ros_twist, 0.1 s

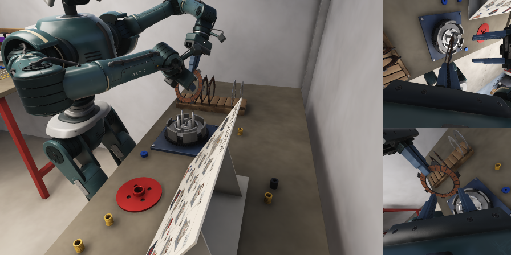R 423 15 220, 1 77 -63, 86 -33 -39, 51. L 413 119 232, -14 -48 -87, -35 -80 49, 3. Base. Camera 689 -748 531, -27 81 -52, 95 30 -3

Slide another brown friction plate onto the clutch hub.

right_twist: {linear: {x: 0.000, y: 0.000, z: 0.000}, angular: {x: 0.00, y: 0.00, z: 0.00}}
right_gripper: {position: 0.051}
left_twist: {linear: {x: 0.030, y: -0.123, z: 0.042}, angular: {x: -0.44, y: 0.28, z: 1.07}}
left_gripper: {position: 0.000}
cmd_vel: {linear: {x: 0.000, y: 0.000}, angular: {z: 0.00}}
